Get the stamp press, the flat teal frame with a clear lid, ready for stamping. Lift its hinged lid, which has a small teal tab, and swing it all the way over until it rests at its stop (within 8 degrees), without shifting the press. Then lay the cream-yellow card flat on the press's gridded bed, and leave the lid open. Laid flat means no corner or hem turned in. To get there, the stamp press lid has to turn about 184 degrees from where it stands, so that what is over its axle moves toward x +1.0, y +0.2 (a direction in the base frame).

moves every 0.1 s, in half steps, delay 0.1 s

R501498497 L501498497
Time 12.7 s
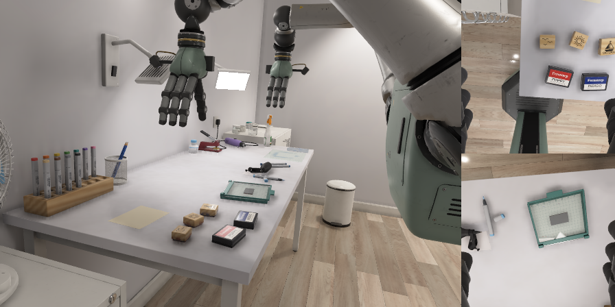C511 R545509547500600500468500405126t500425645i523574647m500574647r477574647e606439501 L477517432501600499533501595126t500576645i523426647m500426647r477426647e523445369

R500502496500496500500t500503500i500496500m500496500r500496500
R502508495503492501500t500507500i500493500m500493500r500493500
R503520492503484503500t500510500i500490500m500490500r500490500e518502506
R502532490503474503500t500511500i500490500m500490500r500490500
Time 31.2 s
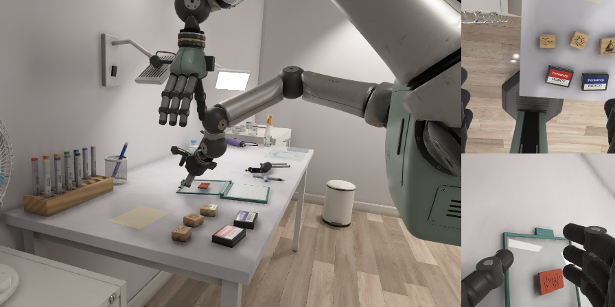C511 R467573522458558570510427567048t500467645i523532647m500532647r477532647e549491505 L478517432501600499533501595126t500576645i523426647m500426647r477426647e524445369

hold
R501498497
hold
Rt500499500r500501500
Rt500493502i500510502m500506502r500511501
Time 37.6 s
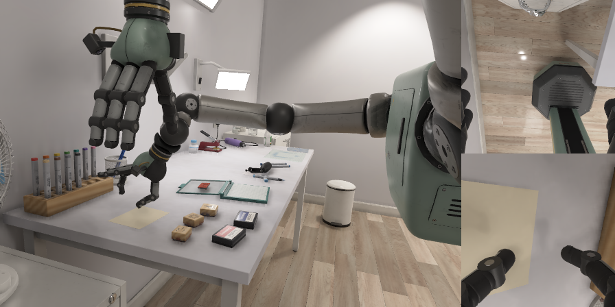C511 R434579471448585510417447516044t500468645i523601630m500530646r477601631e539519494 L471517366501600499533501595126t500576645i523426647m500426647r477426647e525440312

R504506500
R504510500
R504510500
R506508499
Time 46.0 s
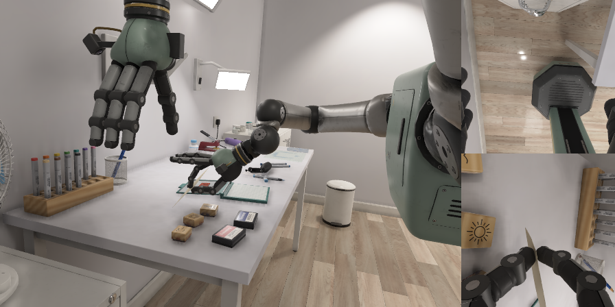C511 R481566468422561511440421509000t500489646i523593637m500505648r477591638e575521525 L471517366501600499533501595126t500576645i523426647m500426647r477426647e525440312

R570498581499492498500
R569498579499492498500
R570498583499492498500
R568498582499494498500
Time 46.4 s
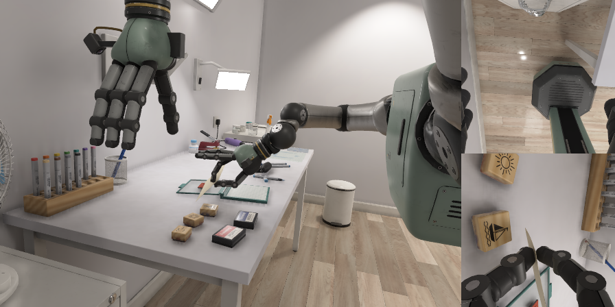C511 R496566486422562507438422505000t500489646i523593637m500505648r477591638e607517534 L471517366501600499533501595126t500576645i523426647m500426647r477426647e525440312

R570502583499494498500
R569504579499494498500
R568506582500494500500
R566508578500496500500
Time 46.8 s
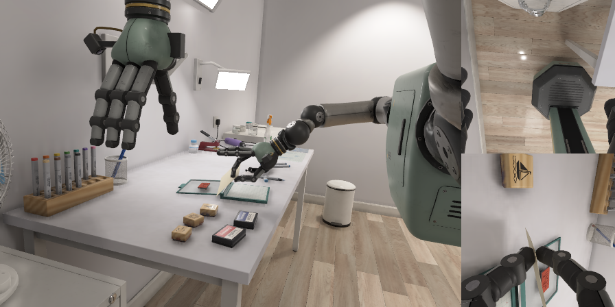C511 R511567505423564503436423502000t500489646i523594637m500505648r477591638e636508531 L471517366501600499533501595126t500576645i523426647m500426647r477426647e525440312

R562512574
R556514565e552478474
R541510545
R524506527
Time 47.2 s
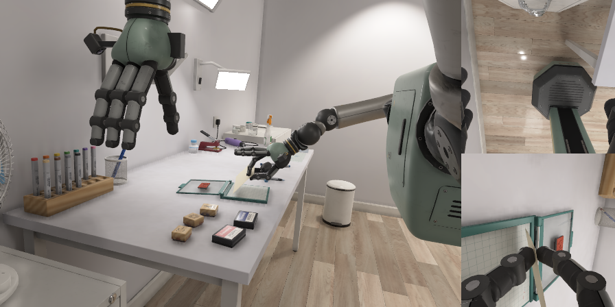C511 R524570521423564501436423501000t500489646i523594637m500505648r477591638e652500525 L471517366501600499533501595126t500576645i523426647m500426647r477426647e525440313

R514504512
hold
hold
hold
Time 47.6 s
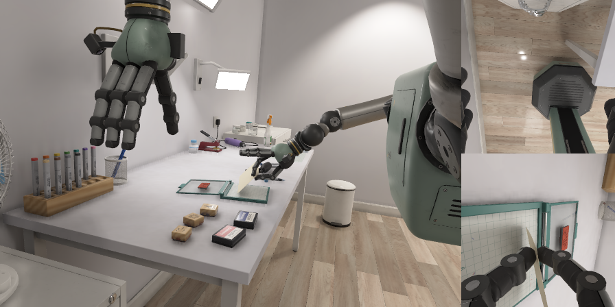C511 R528571525423564501436423501000t500489646i523594637m500505648r477591638e655499523 L471517366501600499533501595126t500576645i523426647m500426647r477426647e525440313

hold
hold
R500498496
hold
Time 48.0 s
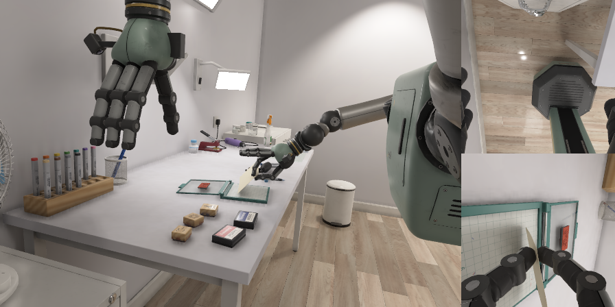C511 R528571525423564501436423501000t500489646i523594637m500505648r477591638e655499523 L471517366501600499533501595126t500576645i523426647m500426647r477426647e525440313

hold
hold
R499498498500498500500
hold
hold
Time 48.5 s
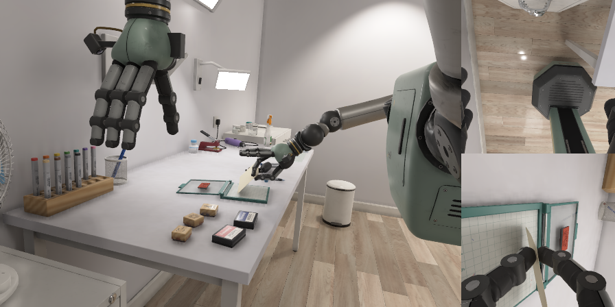C511 R527571524423564501436423501000t500489646i523594637m500505648r477591638e655499523 L471517366501600499533501595126t500576645i523426647m500426647r477426647e525440313

hold
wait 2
R499510498
R497524497
R510536498
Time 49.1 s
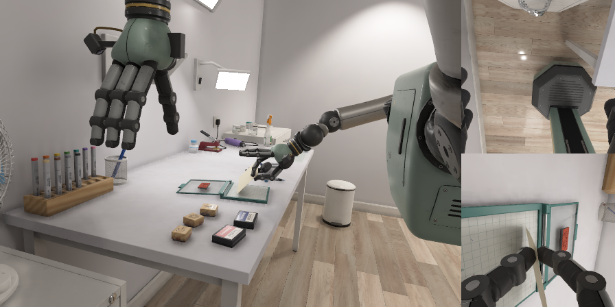C511 R527572525423564500436423501000t500489646i523594637m500505648r477591638e654499523 L471517366501600499533501595126t500576645i523426647m500426647r477426647e525440313

R527546497
R530550498
R523548497501500497500i500503498
R509530496501500487500t500505498i500504497m500494497r500503498
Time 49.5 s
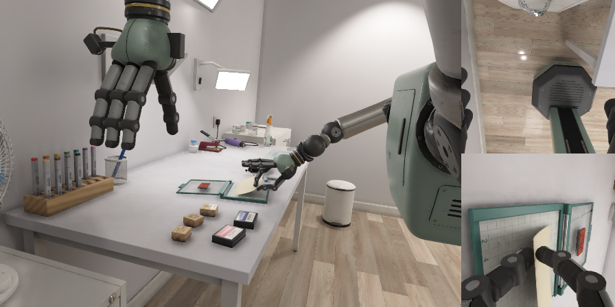C511 R531581525423564500436423501000t500489646i523594637m500505648r477591638e654499524 L471517366501600499533501595126t500576645i523426647m500426647r477426647e525440313

R498510496499500477500t500504499i500507494m500497498r500507495
R493496499500500470500t500500499i500505496m500504498r500509493
R495494498500500465500t500503499i500504497m500500498r500508494
R497494497501500461500t500500499i500504496m500503498r500506496
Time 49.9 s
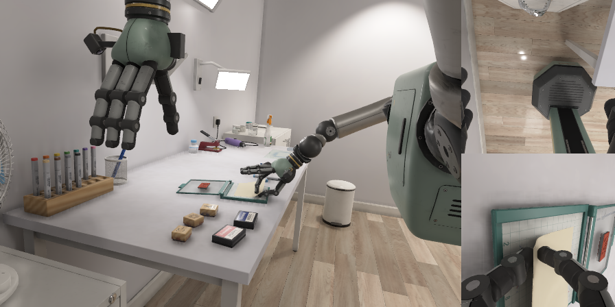C511 R532586524433575500425433501000t500489646i523598633m500507648r477596634e649501526 L471517366501600499533501595126t500576645i523426647m500426647r477426647e525440313

R497496499501500461500m500501498
R499496498501500461500t500496499i500504496m500504498r500502499
R501496497500500463500t500498499i500502498m500502499
R503496497500500465500t500494500m500505500
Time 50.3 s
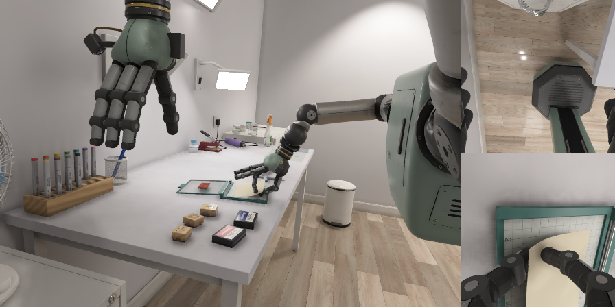C511 R532586525457590500410457501004t500489645i523599633m500511646r477602629e635508532 L471517366501600499533501595126t500576645i523426647m500426647r477426647e525440313

R506496498502500469500t500496500
R507492497501500476500t500494500m500506501e436512508
R510484498499500483500t500497500i500502498m500502501r500502498e465496504
R516468497t500495500m500504501e490484502
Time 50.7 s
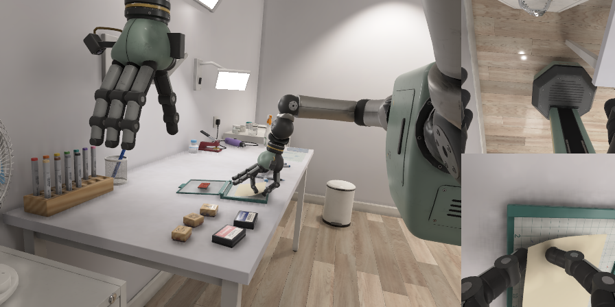C511 R533585524478598500402478501014t500484645i523597634m500515646r477601631e620512534 L471517366501600499533501595126t500576645i523426647m500426647r477426647e525440312

R521452498501500502500t500496500e517472499 Le498500505
R532440497501500513500t500496500m500504500e558474493
R545432498499500524500t500497500
R553432497500500530500t500497500m500503500
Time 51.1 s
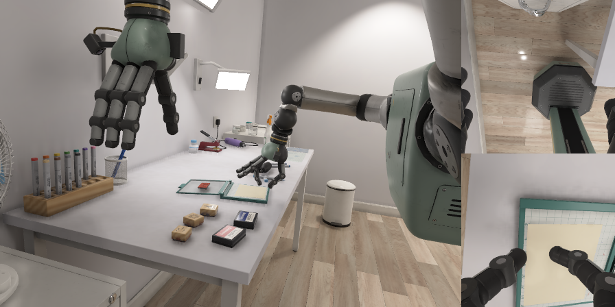C511 R537576524477597500403477501022t500479645i523596635m500519647r477601631e625507534 L471517366501600499533501595126t500576645i523426647m500426647r477426647e525440312

R550436496501500532500e622500461
R540448496500500526500t500497500m500503500e597506463
R527466497499500518500t500494500m500506500
R513482499499500509500t500491500m500509500
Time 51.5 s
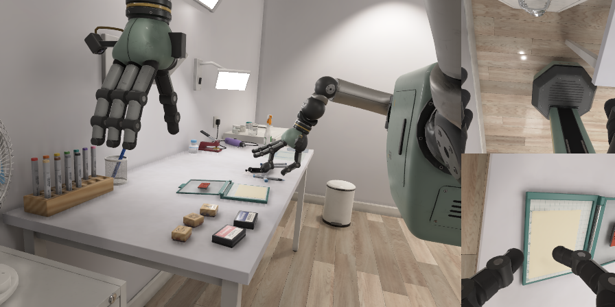C511 R547563524457590501410457501028t500476645i523596635m500522647r477601631e650507526 L471517366501600499533501595126t500576645i523426647m500426647r477426647e525440313

R504494498500500504500t500489500m500511500
Rt500488500m500512500
hold
Rt500494500
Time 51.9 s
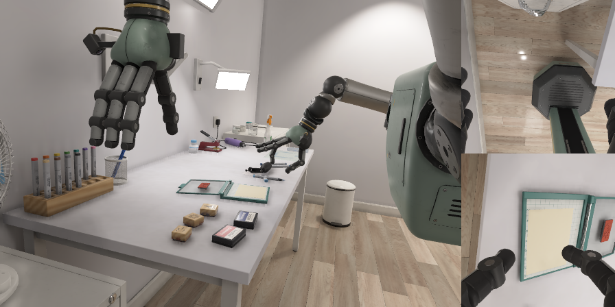C511 R549561524452588501412452501049t500467645i523596635m500533647r477601631e655507523 L471517366501600499533501595126t500576645i523426647m500426647r477426647e525440313

hold
R502498499
hold
R502498499
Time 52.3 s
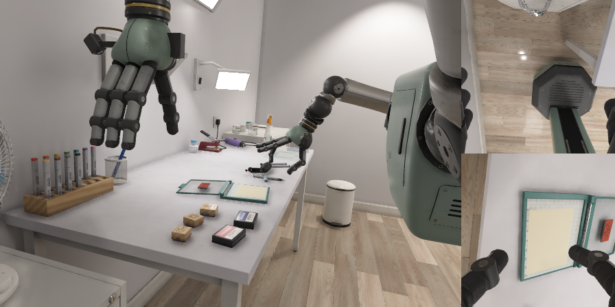C511 R549561524452588501412452501059t500461645i523596635m500538647r477601631e655507523 L471517366501600499533501595126t500576645i523426647m500426647r477426647e525440313

hold
hold
hold
hold
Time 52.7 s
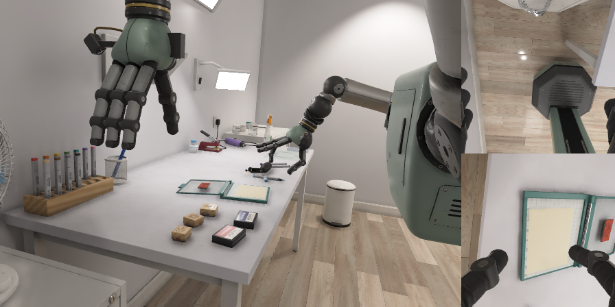C511 R549561524452588501412452501059t500461645i523596635m500538647r477601631e655507523 L471517366501600499533501595126t500576645i523426647m500426647r477426647e525440313

hold
hold
hold
hold
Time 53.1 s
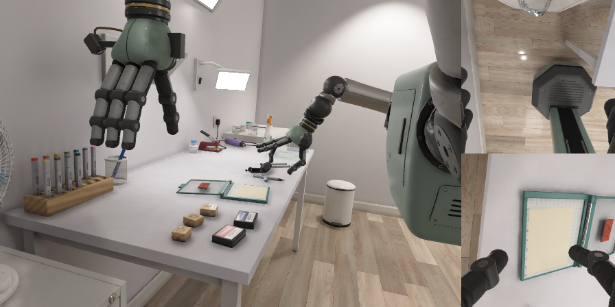C511 R549561524452588501412452501059t500461645i523596635m500538647r477601631e655507523 L471517366501600499533501595126t500576645i523426647m500426647r477426647e525440313

done
